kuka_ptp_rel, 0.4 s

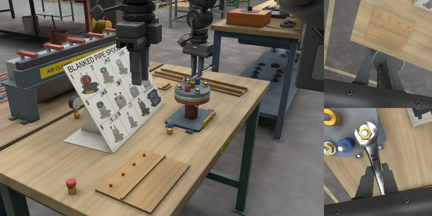R joints 100 26 -118 100 -66 5 -98, 528 -216 150, 1 0 -100, 99 -15 1, 17. L joints 132 47 -123 127 -74 21 -7, 427 330 317, 0 0 -100, 16 -99 0, 24. Torso joints 814. Base. Camera 71 857 541, 45 -79 -42, -87 -50 0

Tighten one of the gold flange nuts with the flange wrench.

R: PTP_REL {A1 0.22, A2 0.25, A3 -0.83, A4 -1.27, A5 0.34, A6 0.39, A7 -5.09}
R: GRIP(0.4)
L: PTP_REL {A1 -0.13, A2 -0.20, A3 0.00, A4 -0.24, A5 0.04, A6 0.03, A7 -0.05}
